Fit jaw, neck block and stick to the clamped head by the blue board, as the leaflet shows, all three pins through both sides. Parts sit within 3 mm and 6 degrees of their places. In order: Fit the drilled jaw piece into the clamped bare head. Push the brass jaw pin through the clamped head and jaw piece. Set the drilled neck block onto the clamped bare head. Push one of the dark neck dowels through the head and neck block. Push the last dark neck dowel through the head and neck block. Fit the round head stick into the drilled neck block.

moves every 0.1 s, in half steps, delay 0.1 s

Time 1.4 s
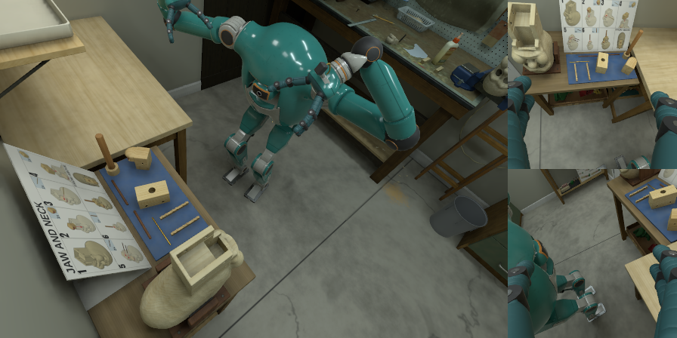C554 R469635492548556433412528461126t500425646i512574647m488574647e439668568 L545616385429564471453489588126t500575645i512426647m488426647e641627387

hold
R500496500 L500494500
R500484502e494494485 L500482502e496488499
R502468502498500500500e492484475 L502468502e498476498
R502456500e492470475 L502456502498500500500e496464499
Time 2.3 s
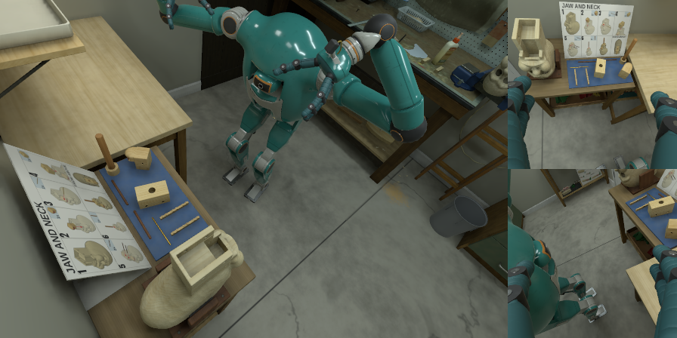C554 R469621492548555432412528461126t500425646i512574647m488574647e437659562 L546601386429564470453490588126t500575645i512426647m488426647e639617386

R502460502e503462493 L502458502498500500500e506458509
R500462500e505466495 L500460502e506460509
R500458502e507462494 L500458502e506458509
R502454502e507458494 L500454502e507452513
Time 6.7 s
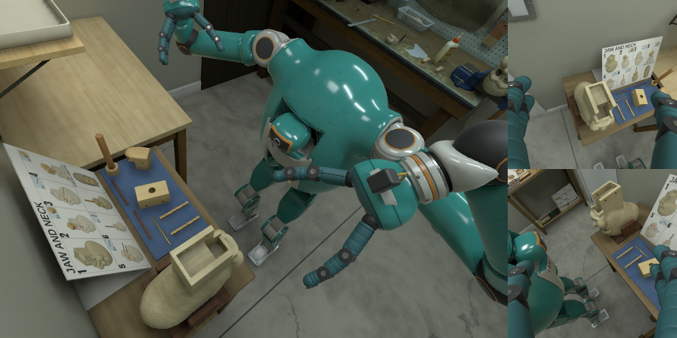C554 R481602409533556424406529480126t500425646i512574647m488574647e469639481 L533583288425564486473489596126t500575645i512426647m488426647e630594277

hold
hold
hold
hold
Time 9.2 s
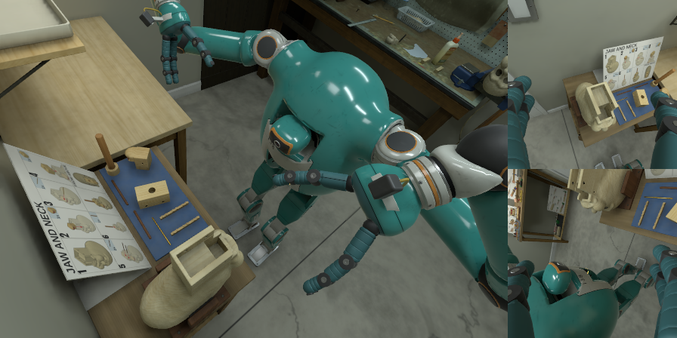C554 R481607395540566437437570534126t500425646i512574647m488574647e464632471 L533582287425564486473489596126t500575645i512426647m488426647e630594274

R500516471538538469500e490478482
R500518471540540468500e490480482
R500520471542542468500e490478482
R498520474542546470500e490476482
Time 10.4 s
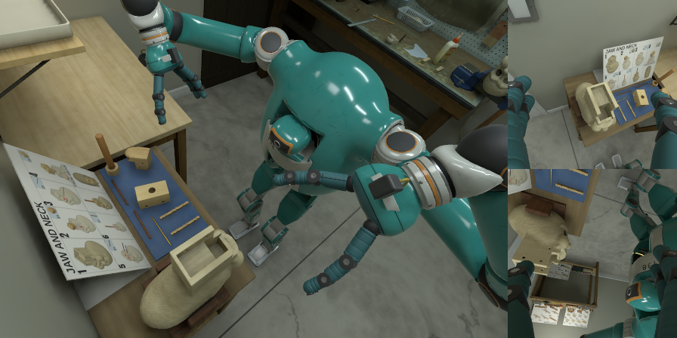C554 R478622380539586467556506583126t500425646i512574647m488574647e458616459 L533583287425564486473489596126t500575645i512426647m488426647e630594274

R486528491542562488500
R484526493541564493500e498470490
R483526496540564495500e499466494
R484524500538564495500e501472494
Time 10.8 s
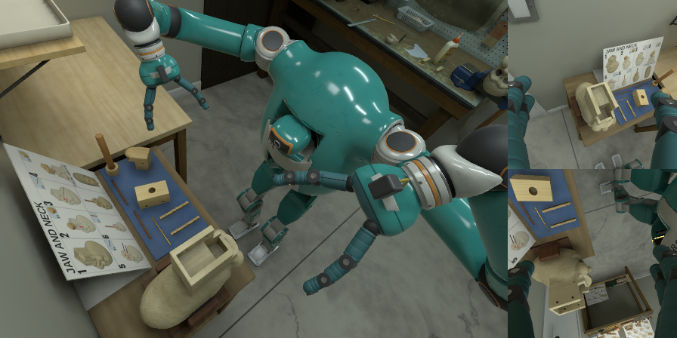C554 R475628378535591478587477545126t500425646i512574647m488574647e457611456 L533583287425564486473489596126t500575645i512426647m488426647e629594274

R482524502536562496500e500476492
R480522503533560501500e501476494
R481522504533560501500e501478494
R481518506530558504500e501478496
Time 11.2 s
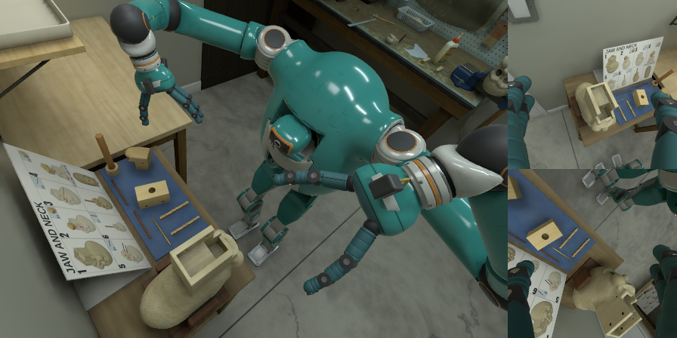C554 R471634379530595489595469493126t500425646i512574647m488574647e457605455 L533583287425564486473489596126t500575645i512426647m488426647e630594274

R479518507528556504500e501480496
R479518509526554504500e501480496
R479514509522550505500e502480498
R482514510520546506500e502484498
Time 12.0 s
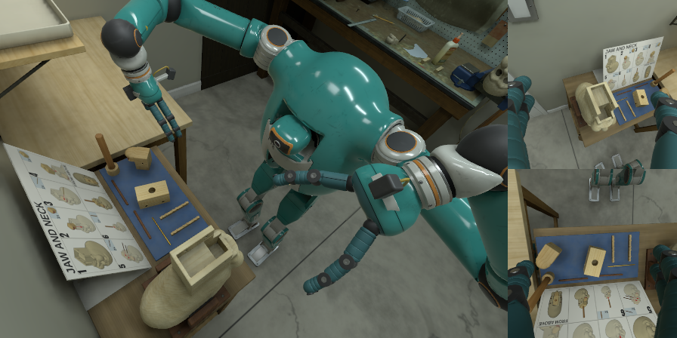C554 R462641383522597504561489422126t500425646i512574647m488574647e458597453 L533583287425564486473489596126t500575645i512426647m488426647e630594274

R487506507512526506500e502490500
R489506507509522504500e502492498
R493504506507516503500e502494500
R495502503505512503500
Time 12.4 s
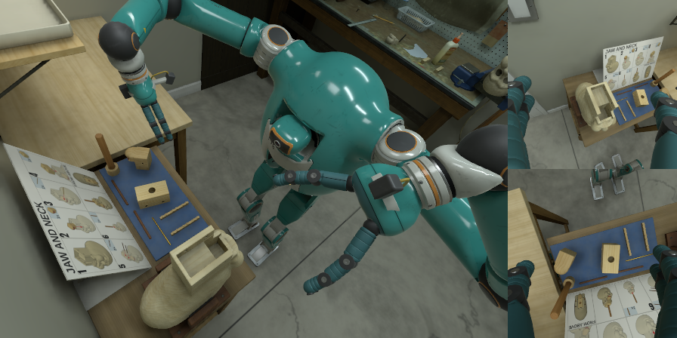C554 R459642385520598508544498410126t500425646i512574647m488574647e458595453 L533583287425564486473489596126t500575645i512426647m488426647e630594274

R496502501502508502500
hold
hold
hold
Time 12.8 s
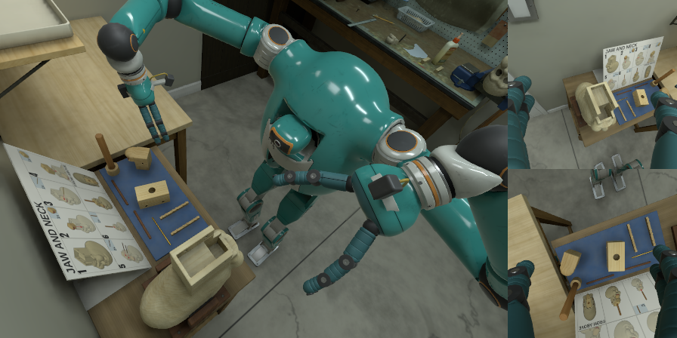C554 R459642385519598509538501408126t500425646i512574647m488574647e458595453 L533583287425564486473489596126t500575645i512426647m488426647e630594274

R495522503500506500500t500506500i500494500m500494500 L505526497502504498500
R489548507500514500500t500512500i500488500m500488500 L513556495505508493500
R485566507500518500500t500511500i500489500m500489500 L519582492508512490500
R483568508498518502500t500509499i500490499m500490499 L521596491508516490500
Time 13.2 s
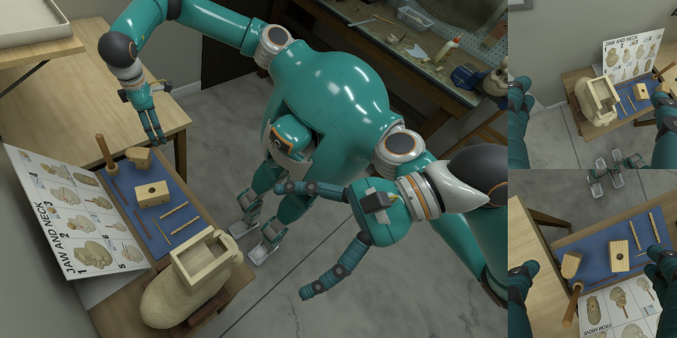C554 R457649386520598507532501405114t500434646i512565647m488565647e458597454 L535591286426567491477488597126t500575645i512426647m488426647e633596275

R483570508500520500500t500507500i500489500m500489500 L522602489509516488500
R481572508500520500500t500506500i500489500m500489500 L526602490509514488500
R479574509500520500500t500506500i500488500m500488500 L531600491510514490500
R480570511500520502500t500507500i500489500m500489500 L535598492510512490500
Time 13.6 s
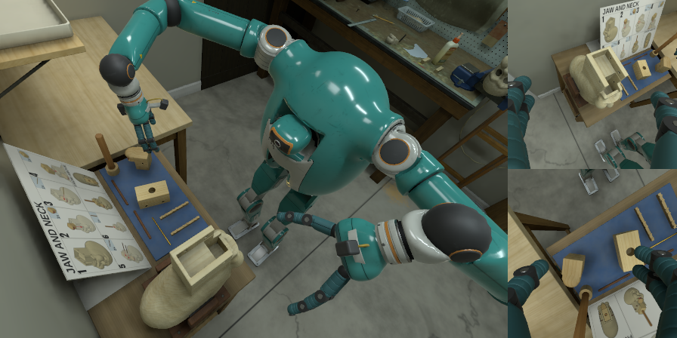C554 R453665388521598505517501402092t500443646i512552647m488552647e458603457 L540613284432573504487482598126t500575645i512426647m488426647e645604277

R478568511498518502500t500507500i500496500m500496500 L541598493510510490500e538554516
R472566513498516500500t500508500i500495500m500495500 L550596495510510491500
R465560518500514500500t500509500 L556592495510508491500
R459548520500512500500t500500499 L561586496508506492500
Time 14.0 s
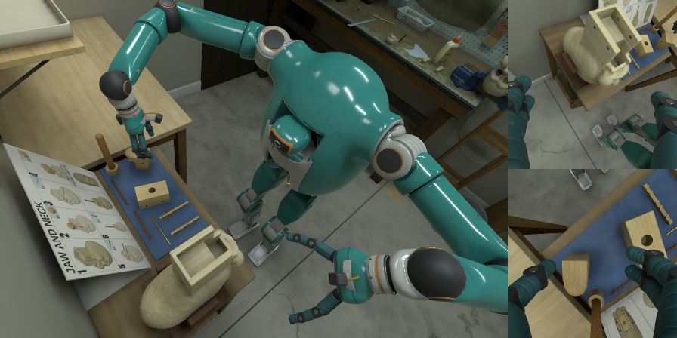C554 R447680391521598502504501400076t500451646i512544647m488544647e458609459 L550634283437576515493475597126t500575645i512426647m488426647e654616281

R456542522500510500500t500509499i500489499m500489499 L566586499508504492500
R454536523t500502500i500499500m500499500 L570584502508502492500
R455528520500502502500t500505500i500498500m500498500 L573576504508500492500
R461520519500502500500t500499500i500505500m500505500 L571568504508500492500
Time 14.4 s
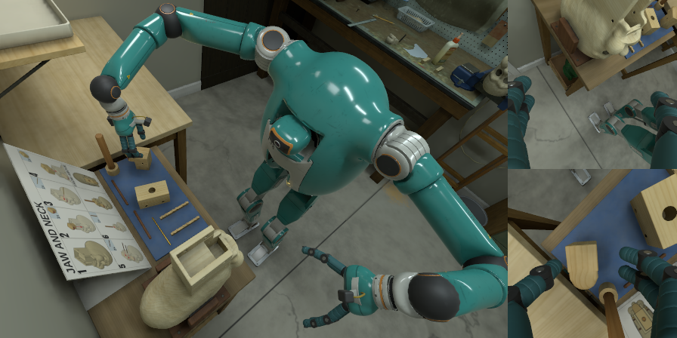C554 R437689396521598500498501400064t500457645i512538647m488538647e458613460 L565652283442578521494470595126t500575645i512426647m488426647e665630290

R471512515 L563554504
R481506508t500499500 L550542503503500495500
L531526503503500495500
L516514500
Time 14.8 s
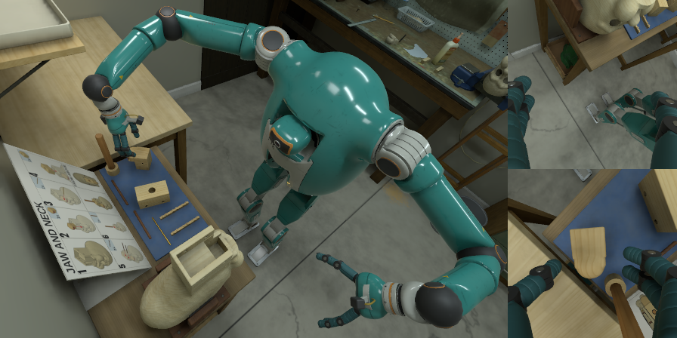C554 R432691399521598500497501400068t500457645i512542646m488542646e458615459 L577663284444579524493466594126t500575645i512426647m488426647e674638300

R500502500 L508508500
hold
hold
hold
R491512504
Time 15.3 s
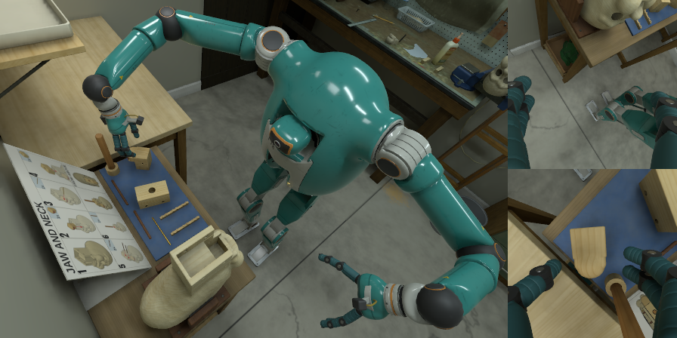C554 R432691399521598500497501400068t500457645i512542646m488542646e458615459 L579664284445580525493466594126t500575645i512426647m488426647e675639302

R481526508500502500500
R483536508
R490540502e500512490
R496540501
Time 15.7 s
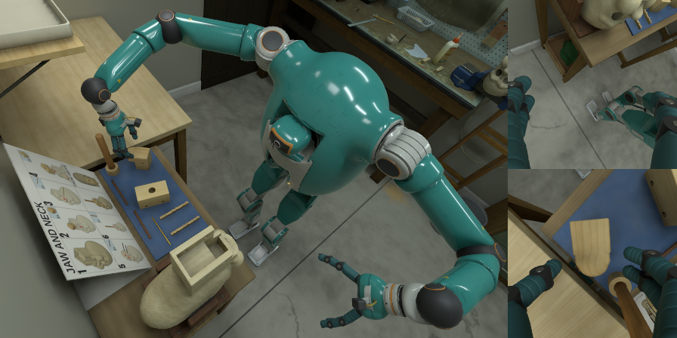C554 R429696400521598500496501400068t500457645i512542646m488542646e458618458 L579665284445580525493466594126t500575645i512426647m488426647e675639302

R500534500
R500524500
R500514500
R500506500
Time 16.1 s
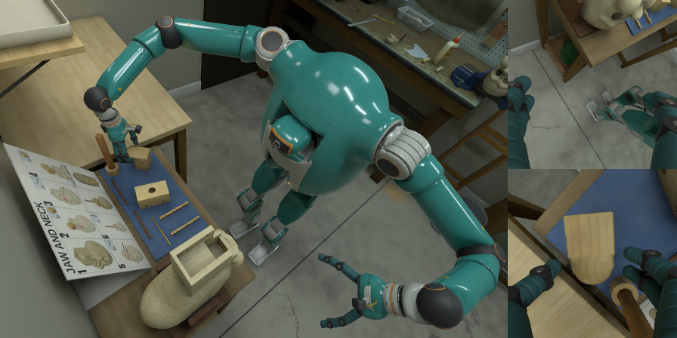C554 R428703400521598500496501400068t500457645i512542646m488542646e458621456 L579664284445580525493466594126t500575645i512426647m488426647e675639302

L500500500
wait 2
R500500500t500505500i500495500m500495500
R500502500
Rt500505500i500495500m500495500
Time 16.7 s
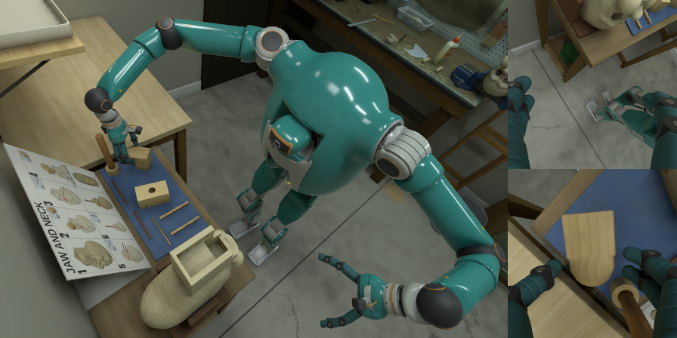C554 R428704400521598500496501400064t500459645i512540646m488540646e458621456 L579664284445580525493466594126t500575645i512426647m488426647e675639302

Rt500505500i500495500m500495500
Rt500505500i500495500m500495500
Rt500505500i500495500m500495500
Rt500505500i500495500m500495500
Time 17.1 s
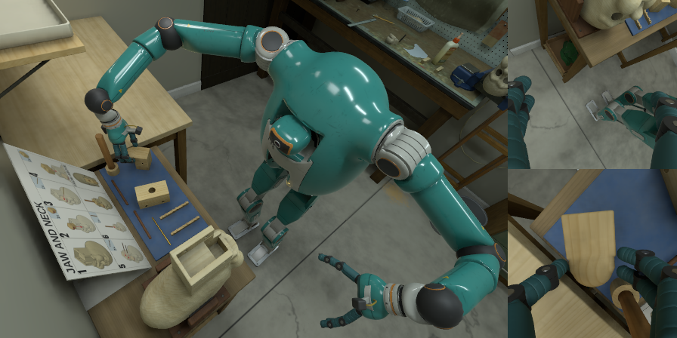C554 R428704400521598500496501400052t500465645i512534646m488534646e458621456 L579664284445580525493466594126t500575645i512426647m488426647e675639302

Rt500505500i500495500m500495500
Rt500499500i500500501m500495500
Rt500499500m500495500
Rt500502500i500499500m500499500
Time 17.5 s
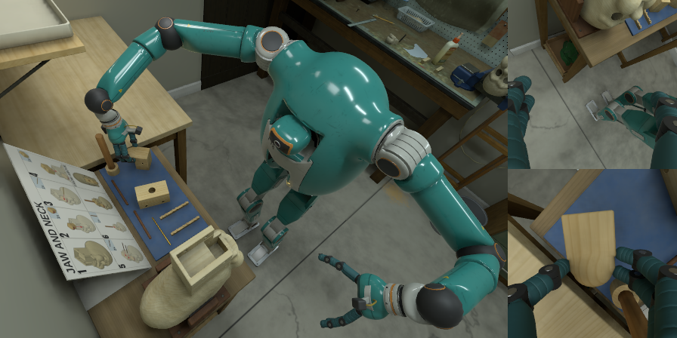C554 R428704400521598500496501400048t500466646i512533647m488530647e458621456 L579664284445580525493466594126t500575645i512426647m488426647e675639302

Rt500513498i500491498m500494499
R500498500t500523493i500483495m500486496
R500492500t500529490i500478494m500480494
R500480500t500527490m500479494
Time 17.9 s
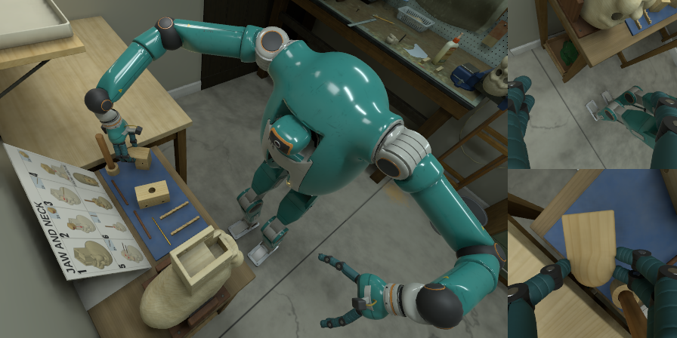C554 R428704400521598500496501400044t500469645i512532647m488529646e458621456 L579664284445580525493466594126t500575645i512426647m488426647e675639302

R500472500t500527490i500477493m500478493
R500480500
R500492500
hold
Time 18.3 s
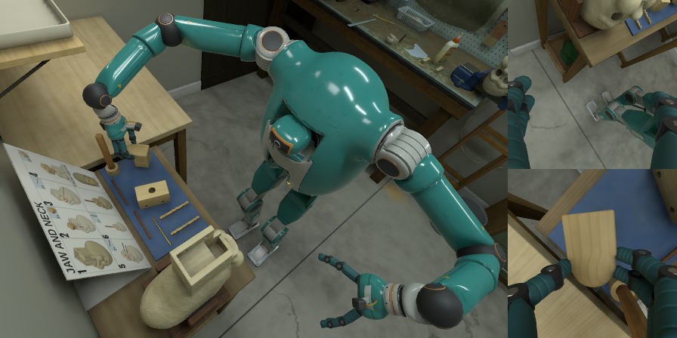C554 R428700400521598500496501400043t500470645i512532647m488528646e458619457 L579664284445580525493466594126t500575645i512426647m488426647e675639302

hold
R510484498496486501500
R521468495493472504500
R524462490493466504500
R524464488493464504500
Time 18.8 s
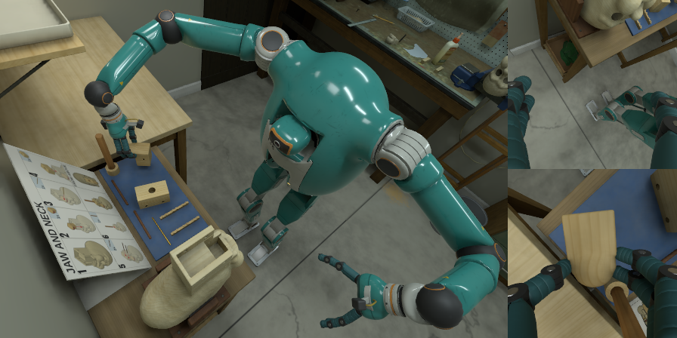C554 R431696399519598499507498400043t500470645i512532647m488528646e458617459 L578664284445580525493466594126t500575645i512426647m488426647e675639302

R524466488493464504500
R526466488492464502500
R527468484492464502500
R524468480495464503500
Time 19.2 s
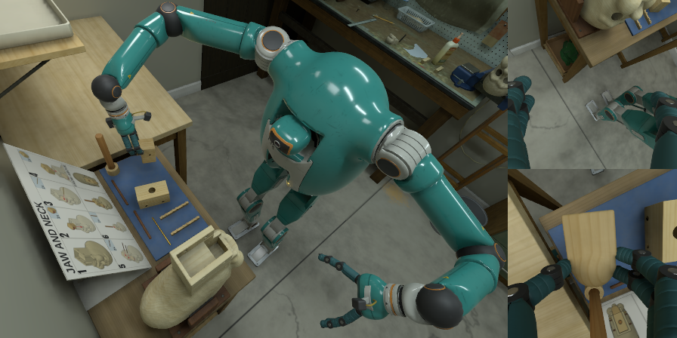C554 R436689397516599499534493406043t500470645i512531647m488528646e458613461 L579664284445580525493466594126t500575645i512426647m488426647e675639302

R524470480495464503500
R528470477495464503500
R528470477495464503500
R527472475495464503500
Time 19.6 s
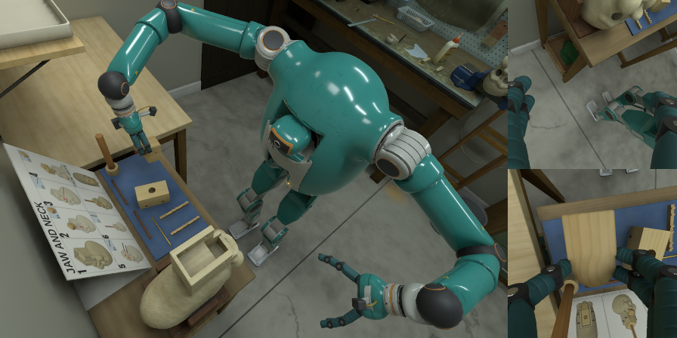C554 R442682392513599499558491419043t500470645i512531647m488528646e458610461 L579664284445580525493466594126t500575645i512426647m488426647e675639302

R527472475495464503500
R527472475495464503500
R527472475495464503500
R525474476495464503500
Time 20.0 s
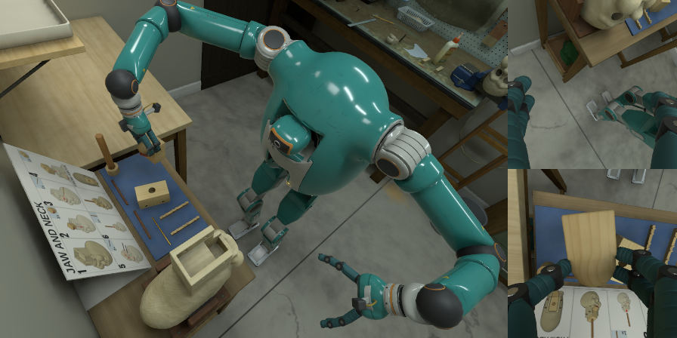C554 R448676387511599498578491439043t500470645i512531647m488528646e458608459 L579664284445580525493466594126t500575645i512426647m488426647e675639302

R525472474495464503500
R527472473497464503500
R527472473497464505500
R525474474497464505500
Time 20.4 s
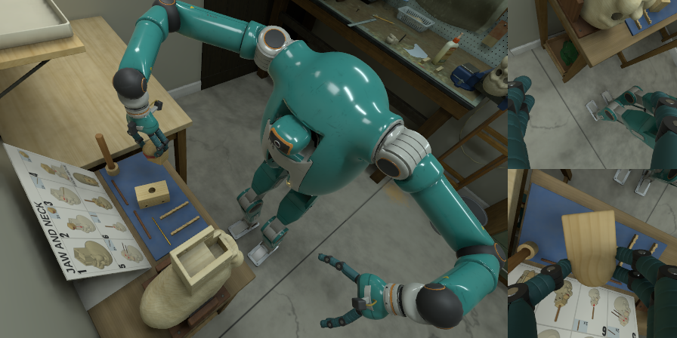C554 R453670381508600497592491463043t500470645i512531647m488528646e457607456 L579664284445580525493466594126t500575645i512426647m488426647e675639302

R526474471499464504500
R524474472499464504500
R524474472499464504500
R524474472499464504500e499484469
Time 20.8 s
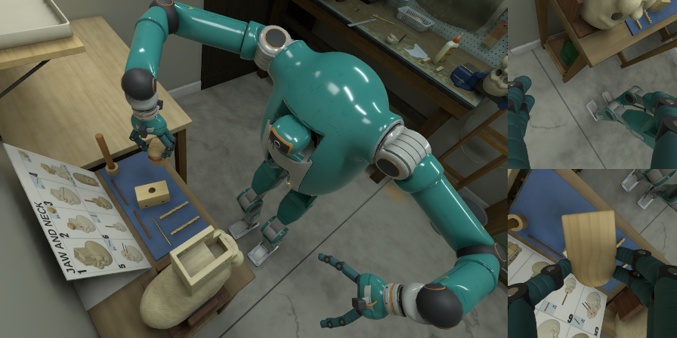C554 R459665375505600498599495490043t500470645i512531647m488528646e456605450 L579664284445580525493466594126t500575645i512426647m488426647e675639302

R526474471499464504500
R526474469499464504500
R526474469501464504500
R524474470501464504500
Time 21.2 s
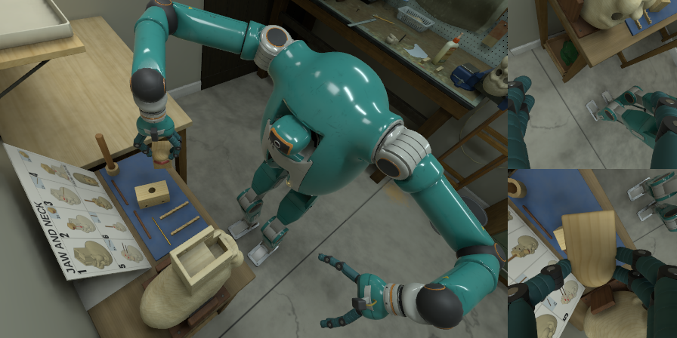C554 R464659368502600498598498517043t500470645i512531647m488528646e456603443 L579664284445580525493466594126t500575645i512426647m488426647e675639302

R524474470499464504500
R524474472499464506500
R524474472501462506500
R524476470501464506500
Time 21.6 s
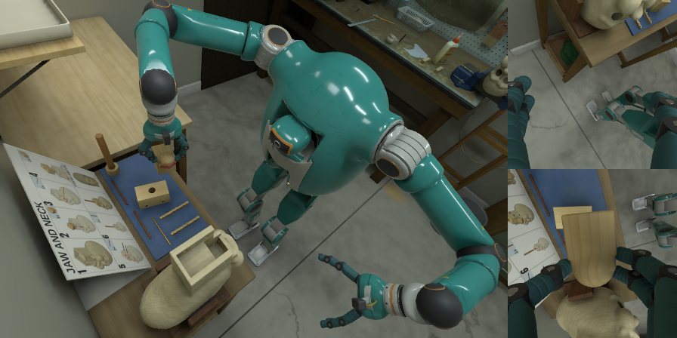C554 R469653362498600498590502544043t500470645i512531647m488528646e457601435 L579664284445580525493466594126t500575645i512426647m488426647e675639302

R526476469499464504500
R524476472499464504500
R524474472501464504500
R526474469501464506500
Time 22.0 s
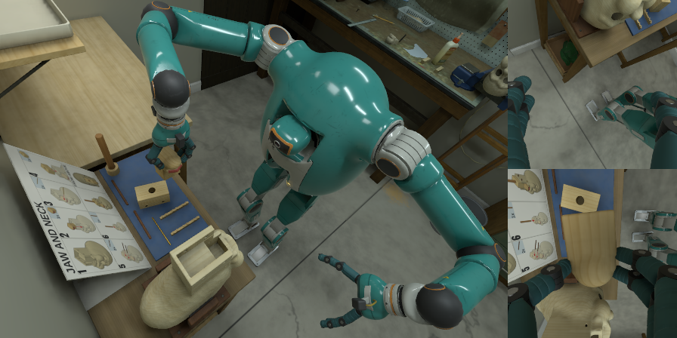C554 R475648355495600498574505567043t500470645i512531647m488528646e458598427 L579664284445580525493466594126t500575645i512426647m488426647e675639302

R526474469501464506500
R524474472499464504500
R524476472499464504500
R524476472499464506500
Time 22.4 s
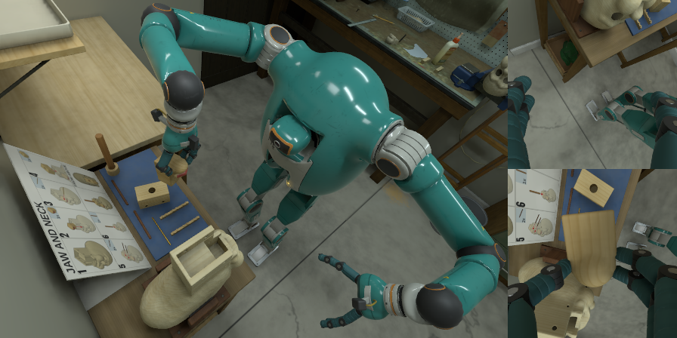C554 R480642349492600496553507585043t500470645i512531647m488528646e460596420 L579664284445580525493466594126t500575645i512426647m488426647e675639302

R524476472501464506500
R526476469501464504500
R526476469501464504500
R524478472501464506500
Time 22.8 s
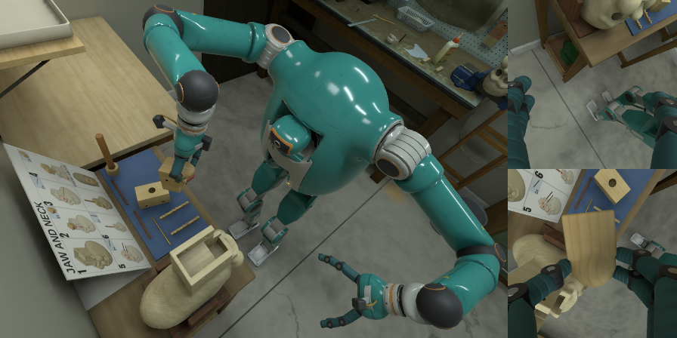C554 R485637342489599494527509596043t500470645i512531647m488528646e463593412 L579664284445580525493466594126t500575645i512426647m488426647e675639302

R526480469501464506500
R528482469501464506500
R526482469501464506500
R526484469501464506500
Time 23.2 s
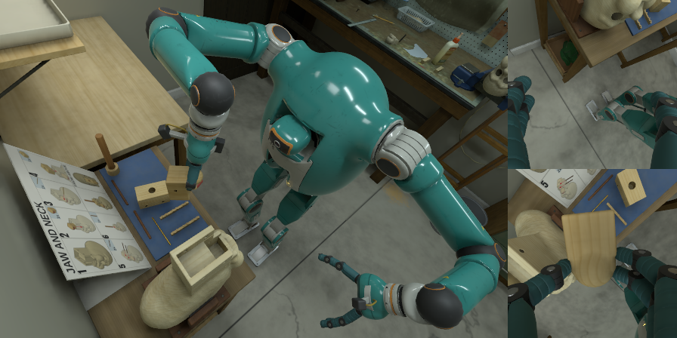C554 R491633335487599492499508600043t500470645i512531647m488528646e467590405 L579664284445580525493466594126t500575645i512426647m488426647e675639302

R527486467501464506500
R527488467501464506500
R527490467504464507500
R528492469504464507500
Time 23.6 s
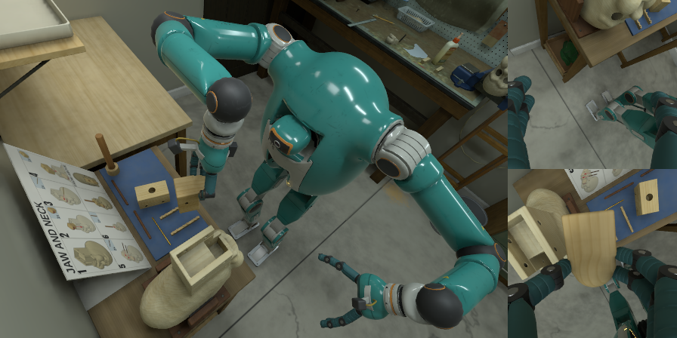C554 R497630328485598490471506596043t500470645i512531647m488528646e472589398 L579664284445580525493466594126t500575645i512426647m488426647e675639302

R530494469504464507500
R528494469504466507500
R521496475501474506500
R515498484501484504500
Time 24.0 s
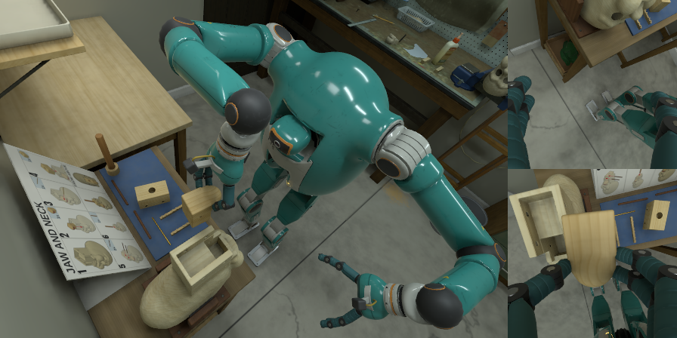C554 R503628321482598489447500585043t500470645i512531647m488528646e478587391 L579664284445580525493466594126t500575645i512426647m488426647e675639302

R506500492500492502500
R502500498
hold
hold
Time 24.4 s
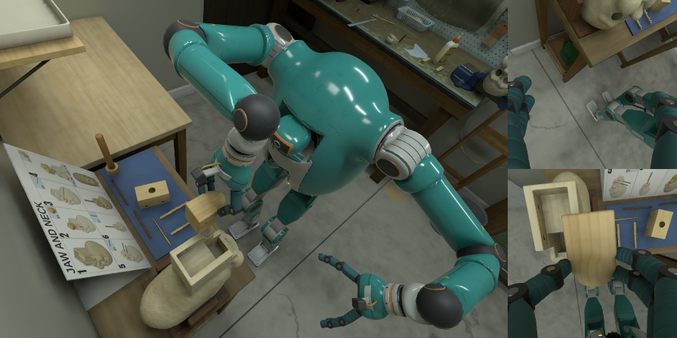C554 R504628318481597488440499580043t500470645i512531647m488528646e480587389 L579664284445580525493466594126t500575645i512426647m488426647e675639302

R520500487
R541500474
R556504465
R557510462500500498500
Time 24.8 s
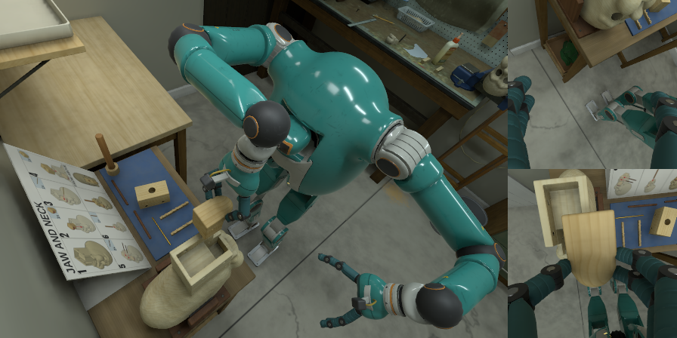C554 R510628315482598488440499580043t500470645i512531647m488528646e483586386 L579664284445580525493466594126t500575645i512426647m488426647e675639302

R541526474
R522540487
R507544496500500500500
R502538500
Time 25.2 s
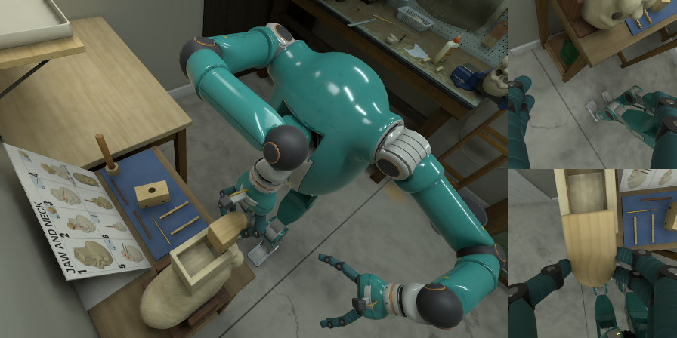C554 R518635310482598488440499580043t500470645i512531647m488528646e490589379 L579664284445580525493466594126t500575645i512426647m488426647e675639302

R500528500
R500518500
hold
hold
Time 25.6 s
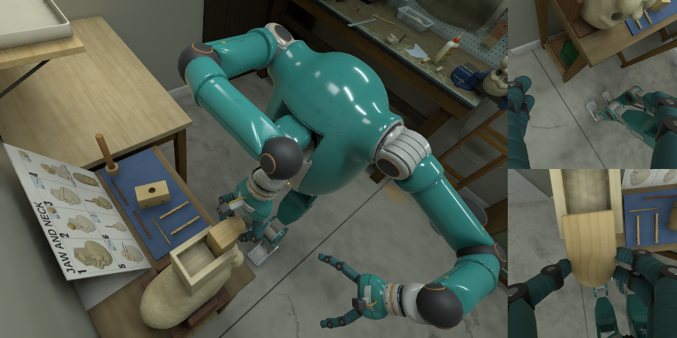C554 R518640309482598488440499580043t500470645i512531647m488528646e489592379 L579664284445580525493466594126t500575645i512426647m488426647e675639302

hold
R498522498
R496546499
R498554498
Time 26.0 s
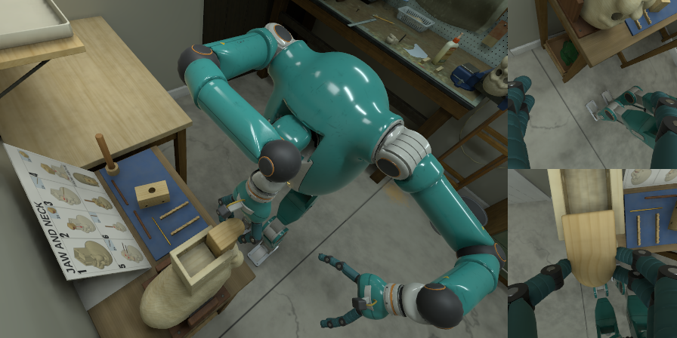C554 R517644309482598488440499580043t500470645i512531647m488528646e489593379 L579664284445580525493466594126t500575645i512426647m488426647e675639302

R498550498498500502500
R500550500
R500546500500502500500
R500534500
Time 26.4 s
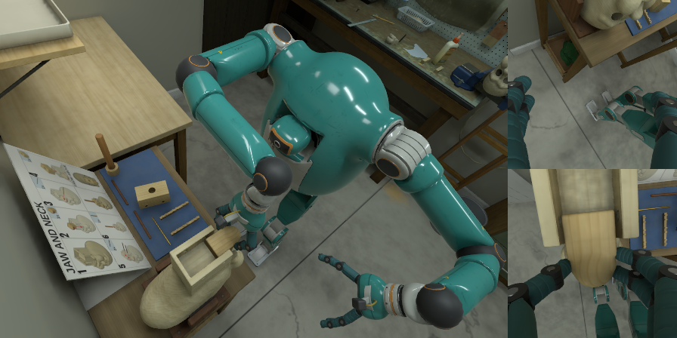C554 R517655309481597488441499580043t500470645i512531647m488528646e488599379 L579664284445580525493466594126t500575645i512426647m488426647e675639302

R500520500
hold
hold
R500500500
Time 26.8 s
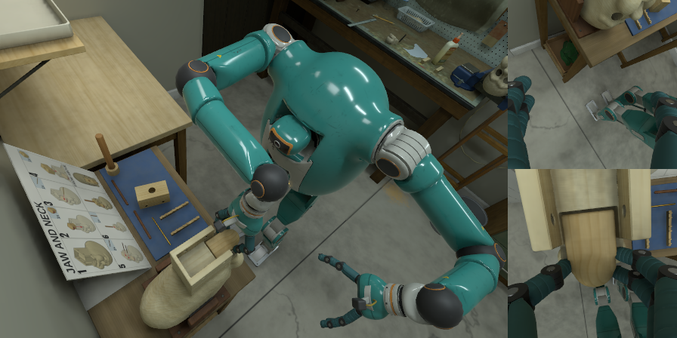C554 R517659309481598488441499581043t500470645i512531647m488528646e488602378 L579664284445580525493466594126t500575645i512426647m488426647e675639302

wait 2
R500504500
R500508500
R500512500
R500512500
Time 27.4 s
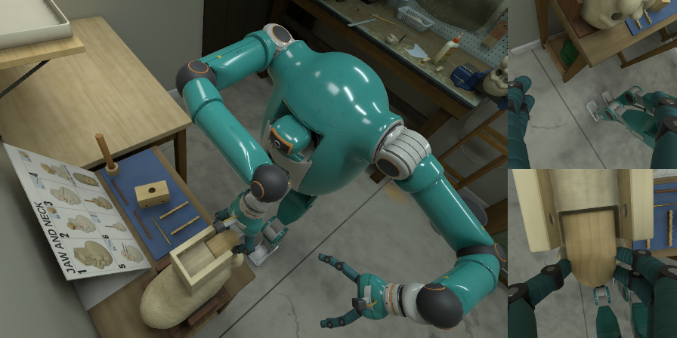C554 R517660309482598488441499581043t500470645i512531646m488528646e488603378 L579664284445580525493466594126t500575645i512426647m488426647e675639302

R500498500
hold
hold
hold
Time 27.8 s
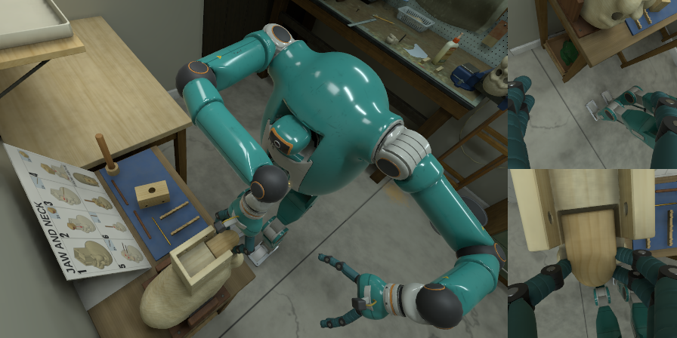C554 R517660309481598488441499581043t500470645i512531646m488528646e488603378 L579665284445580525493466594126t500575645i512426647m488426647e675639302

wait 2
Rt500521493i500483496m500483495
Rt500515498i500486499m500488498
Rt500496505i500507504m500506503
Rt500470505i500529503m500527504
Rt500460500i500535501m500538502
